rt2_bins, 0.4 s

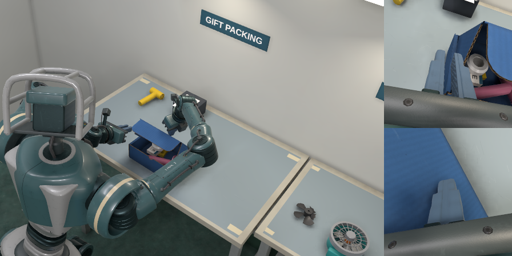R 576 -7 132, 9 34 -94, 95 -31 -2, 0. L 464 131 145, 92 2 -40, 4 -100 5, 10. Base. Camera -525 -781 1312, 65 40 -65, 58 -81 9

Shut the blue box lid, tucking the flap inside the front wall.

0 128 128 128 128 128 128 255 144 129 159 136 160 108 231 128 128 128
